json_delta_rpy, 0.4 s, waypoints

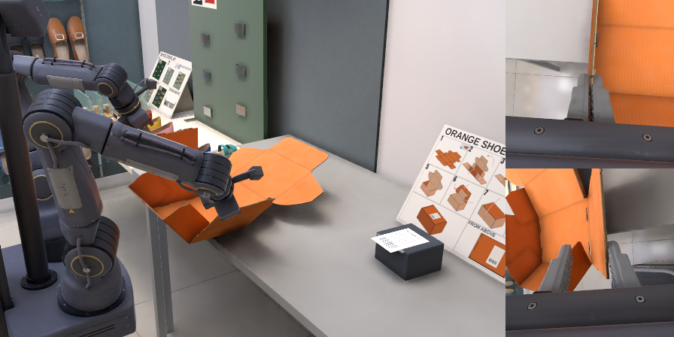R 361 -280 168, 47 59 -66, 0 -75 -67, 38. L 349 118 217, 48 9 -87, -2 -99 -11, 2. Base. Camera -227 -1323 738, 50 78 -37, 84 -54 -1

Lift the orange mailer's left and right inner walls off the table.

{"right": {"position": {"x": 46.5, "y": -12.6, "z": 45.8}, "rotation": {"roll": -3.1, "pitch": 9.6, "yaw": 14.9}, "grip": 0.40}, "left": {"position": {"x": 0.3, "y": -0.3, "z": -0.8}, "rotation": {"roll": -0.2, "pitch": 0.3, "yaw": 0.0}, "grip": 0.00}}
